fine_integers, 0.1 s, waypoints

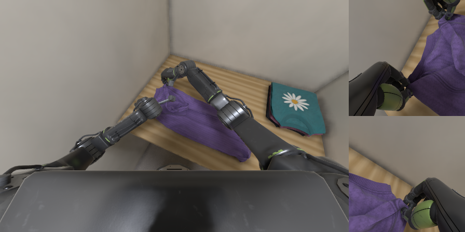R 634 45 108, 15 6 -99, 57 81 14, 0, tips 16 45 121, 20 60 126, 4 56 125, -13 52 122, -27 54 109. L 431 142 105, 4 9 -100, -86 -51 -8, 0, tips 18 -51 120, 20 -63 127, 3 -51 123, -13 -50 122, -28 -52 110. Base. Head 0 60. Camera 91 1 646, 50 0 -87, 0 -100 0
63356,4531,10765,9259,28634,1568,0,1618,4511,12137,1995,5990,12566,392,5621,12475,-1261,5234,12189,-2711,5374,10940,43142,14209,10549,-26531,15012,144,0,1818,-5090,12002,2038,-6250,12720,326,-5118,12300,-1277,-4968,12181,-2760,-5167,10957,0,0,0,-7,10457

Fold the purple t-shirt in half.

63859,4947,13262,9282,28677,1473,71,1817,5980,11404,1970,4380,11956,467,5103,12241,-1262,5226,12190,-2727,5503,10942,43313,14660,12670,-26626,14971,147,0,2136,-7988,10016,1958,-3118,11312,443,-4382,11907,-1278,-4961,12181,-2748,-5304,10958,-24,27,7,-31,10453
